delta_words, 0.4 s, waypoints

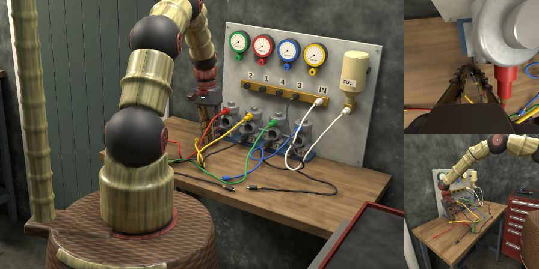R 56 722 1662, 12 99 -10, 78 -16 -60, 24. Base. Camera 746, 1 39 92, 100 -3 0

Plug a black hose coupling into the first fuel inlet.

R left 1 near 2 tipaway 1 ccw 5 tipright 1 open 3 B500500500
